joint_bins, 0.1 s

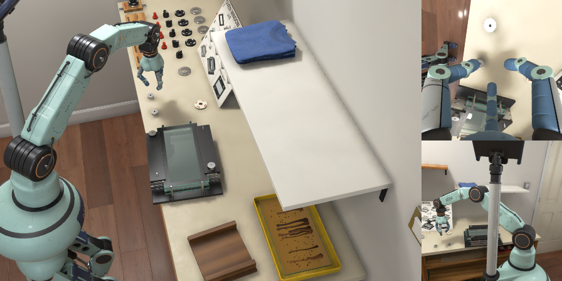R joints -47 48 64 -6 62 61, 422 469 128, 0 0 -100, 98 -20 0, 46, tips 0 -31 146, 27 15 146, -27 16 146. Torso joints 284. Base. Camera 318 -1151 1491, 14 67 -73, 97 -23 -3

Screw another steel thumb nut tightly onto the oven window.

124 136 117 127 131 121 82 128 128 128 128 128 128 128 128 128 128 128 128 128
